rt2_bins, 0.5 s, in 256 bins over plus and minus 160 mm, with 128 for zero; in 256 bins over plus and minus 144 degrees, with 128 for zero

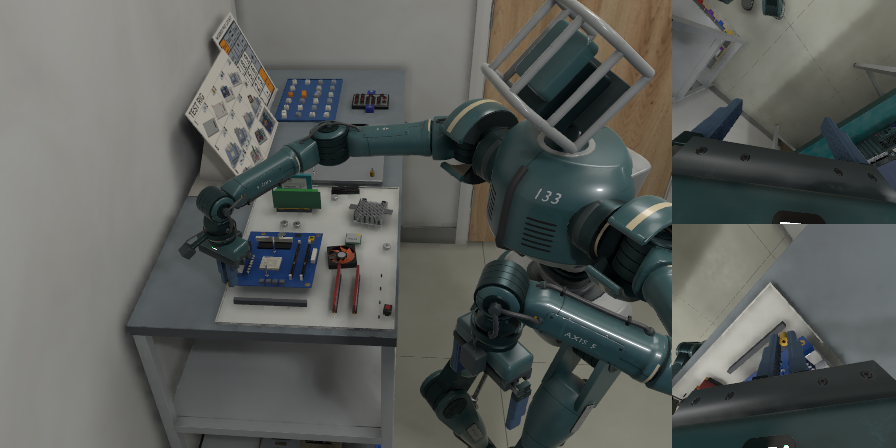R 593 -370 932, 0 0 -100, 43 -90 0, 11. L 413 263 1114, 0 0 -100, 0 100 0, 110. Base. Camera 880 701 1916, -37 -70 -62, -87 49 -4

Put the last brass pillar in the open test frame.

0 59 64 144 128 128 128 255 128 128 128 128 128 128 0 128 128 128
